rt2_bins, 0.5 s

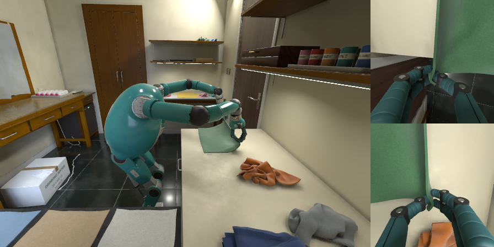R 640 -198 887, 29 8 -95, 96 0 29, 0, tips 0 -11 147, 12 5 147, -12 5 147. L 641 200 885, 28 -8 -96, -96 1 -29, 0, tips 0 6 147, 12 -7 148, -12 -4 147. Base. Camera 262 -1129 1347, 4 93 -36, 100 -3 1

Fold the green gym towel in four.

0 158 128 125 128 120 128 255 128 128 128 128 128 128 128 128 128 157 128 125 128 119 128 255 128 128 128 128 128 128 128 128 128 128 128 128
